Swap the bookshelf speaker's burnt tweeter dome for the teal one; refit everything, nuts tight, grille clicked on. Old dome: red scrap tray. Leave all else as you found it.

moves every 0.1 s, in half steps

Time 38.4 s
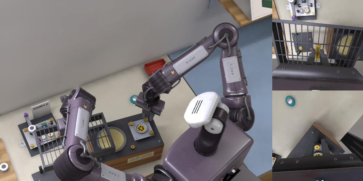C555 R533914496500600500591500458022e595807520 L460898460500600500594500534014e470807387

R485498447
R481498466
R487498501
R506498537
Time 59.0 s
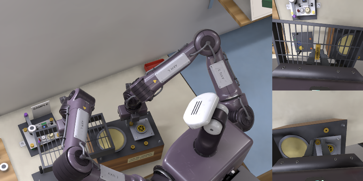C555 R516914488500600500595500530021e578806511 L459897459500600500594500534014e470807386

hold
hold
hold
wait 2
R503498500499454501500
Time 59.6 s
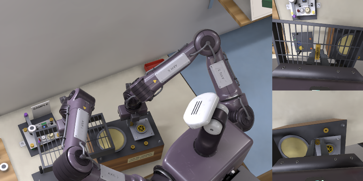C555 R516914488501600500595499530015e578806511 L459897459500600500594500534014e470807387

R503498500499408501500e497480479
R503498500499392501500
R501498499499398501510
R501498499499438501506
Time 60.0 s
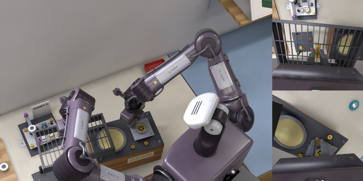C555 R516914488501600500550499587015e578802506 L459897459500600500594500534014e470807387

hold
hold
R503500500500500500500
hold
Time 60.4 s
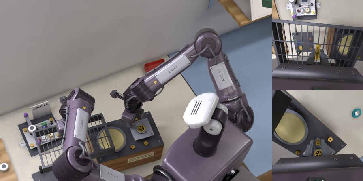C555 R515914488500600500542500591021e578801506 L459898459500600500594500534014e470807387

R507498499
R515498492
R515498487
R484500501
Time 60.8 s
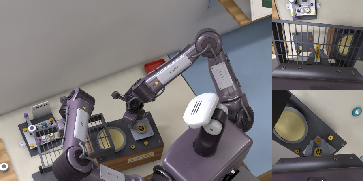C555 R517914487500600500542500591021e578801506 L459898459500600500594500534014e470807386

R455498516e467510484
R473500518
R511500512
R543498497
